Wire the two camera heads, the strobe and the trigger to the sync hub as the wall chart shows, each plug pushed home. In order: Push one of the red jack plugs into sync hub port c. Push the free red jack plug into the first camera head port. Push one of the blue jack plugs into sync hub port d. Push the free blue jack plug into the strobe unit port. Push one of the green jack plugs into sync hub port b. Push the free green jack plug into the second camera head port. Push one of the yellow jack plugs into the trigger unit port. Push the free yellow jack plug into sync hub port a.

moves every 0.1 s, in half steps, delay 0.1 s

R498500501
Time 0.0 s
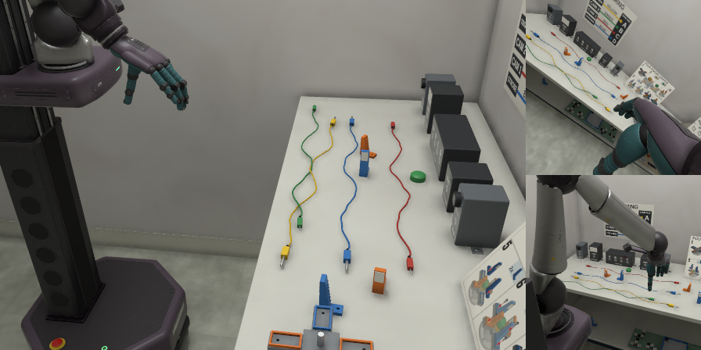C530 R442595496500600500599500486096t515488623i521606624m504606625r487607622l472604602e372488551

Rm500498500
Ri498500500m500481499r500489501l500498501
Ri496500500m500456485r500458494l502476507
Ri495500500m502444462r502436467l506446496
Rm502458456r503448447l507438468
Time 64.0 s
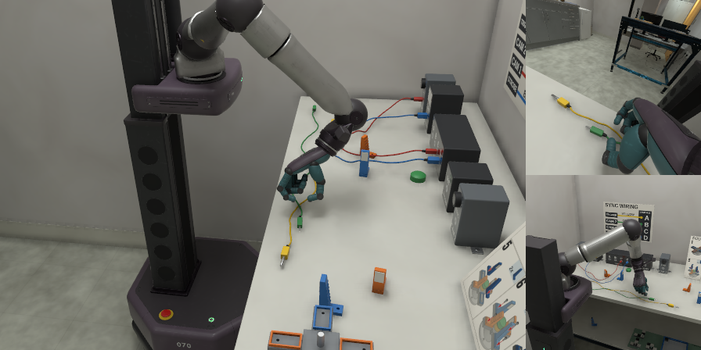C530 R518665502498592462400500507014t517526606i517568608m506544574r490541566l478539559e486557526

R493500490497502499500
hold
hold
hold
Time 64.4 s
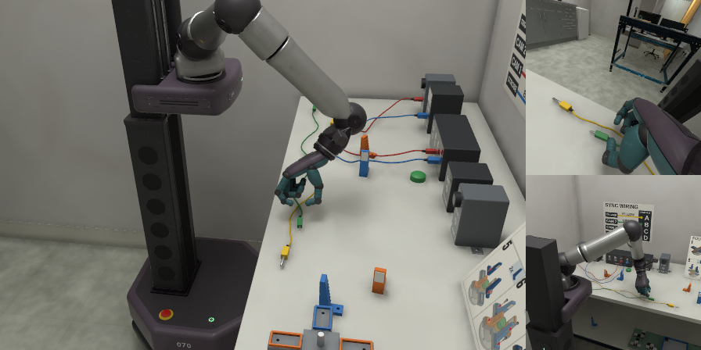C530 R516666500497592461400501508014t517526606i517568608m506544574r490541566l478539559e485557525

hold
hold
hold
R500500504
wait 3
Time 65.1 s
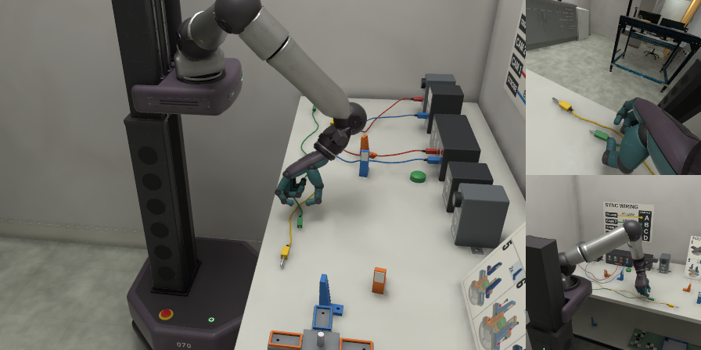C530 R517666500497592461400501508014t517526606i517568608m506544574r490541566l478539559e485557525

hold
R496508493501500502500
R496518484
R496532480
R497538481
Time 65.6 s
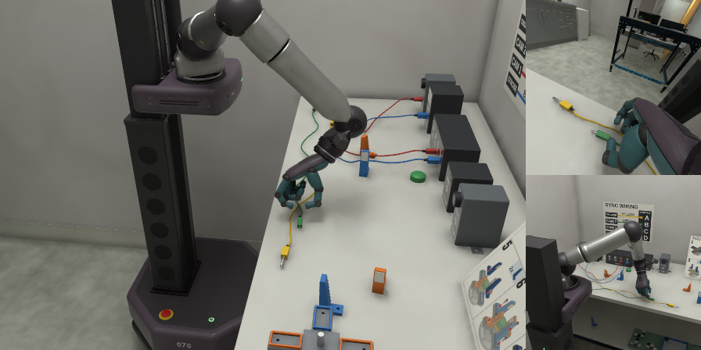C530 R516668498497592461400500508014t517526606i517568608m506544574r490541566l478539559e485559525

R496538488
R497534495t501505500i501495500
R497524499
R500514500i500495500
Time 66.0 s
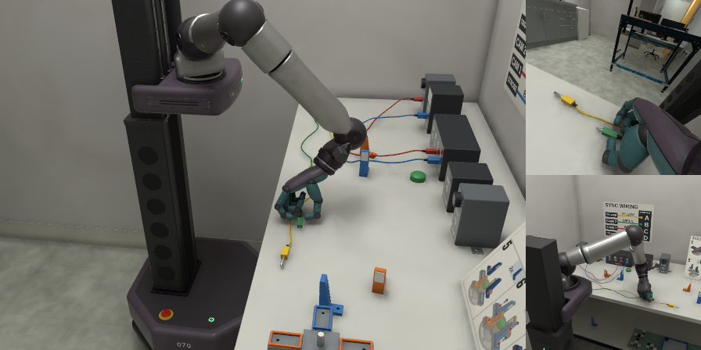C530 R516674496496592461400500508011t517528606i518565608m506544574r490541566l478539559e487564523

Ri500495500
Rt500501500i500495500
Rt500501500i501495500
Rt500503500i501495500
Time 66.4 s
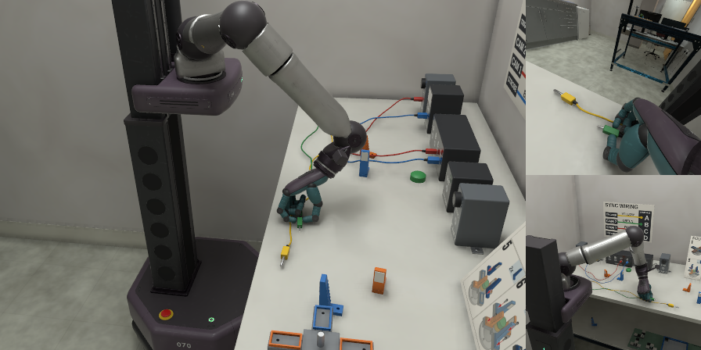C530 R516675496496592461400500508005t518532606i518559608m506544574r490541566l478539559e487565523

Rt500504500i501495500
Rt500500499i500499500
Rt501506497i501494496m500500499r500500499l501500499
Rt501512493i502488492m500500497r500500497l501500497
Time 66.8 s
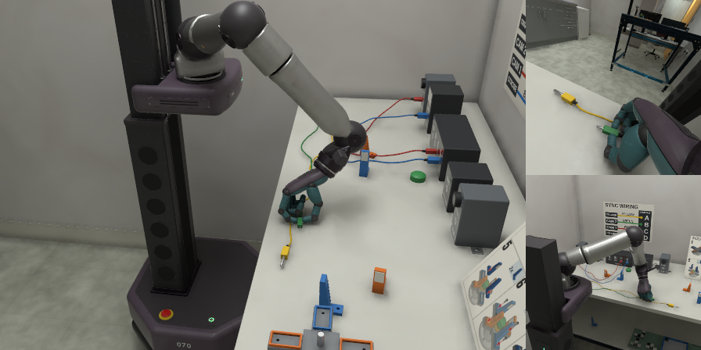C530 R516675496496592461400500508003t518533607i519557609m506544574r490541566l478539559e487565523

R499486503500498500500t502517491i503484489
R501460506m500500497r500500497
R509430513501492502500t502517490i502483488m500500497r500500497l501501498
R521406523501484502500m500500497l501501498e487438523
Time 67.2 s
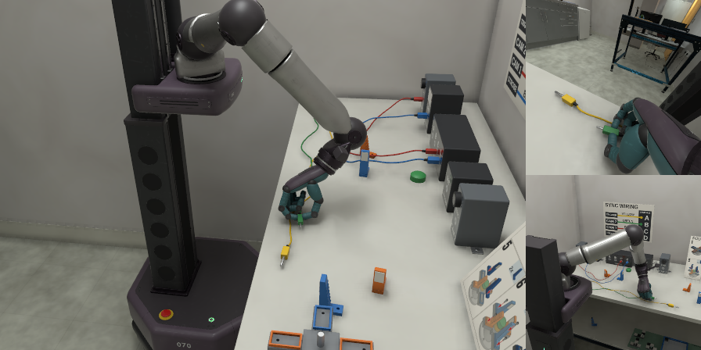C530 R516672496497592461400500507001t518534606i519557608m506544570r490540563l479539556e487563523

R539400538500474504500i503482488m500500497r500500497l500501498
R556406554500468504500m500500497r500500497l500500498
R574424569499464507500
R586444583499460507500m500500497r500501497l500501498
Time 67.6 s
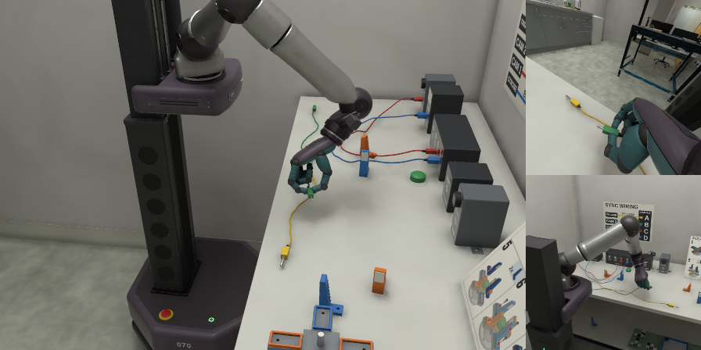C530 R524657503501592461400498493001t518534606i519557609m506544566r490540559l479540553e486553528

R594460590498456508500
R598468593498454508500
R597472591498454508500m500501498r500501499l500501499
R596474589497454506500e562502544
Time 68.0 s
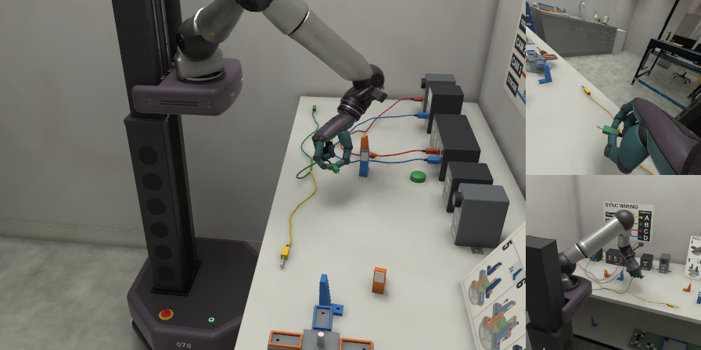C530 R539650517506592461405493468001t518534606i519557609m506544564r490541557l478541552e495549536

R595474587497452506500
R594472586495452507500r500501499
R591470585495452507500
R590468583494452506500
